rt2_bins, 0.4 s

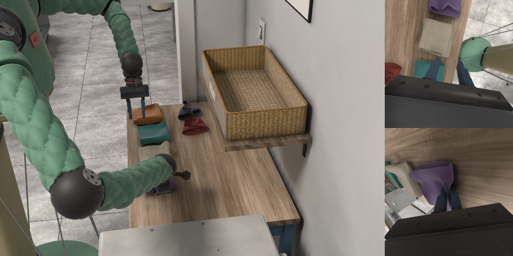R 511 -172 799, -8 58 -81, 10 -81 -58, 11. L 450 113 941, 1 -38 -93, -100 -1 0, 40. Base. Camera 495 -1550 1871, 9 85 -52, 99 -12 -3

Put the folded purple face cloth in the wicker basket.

0 128 129 141 132 128 128 241 128 128 128 128 128 128 161 128 128 128
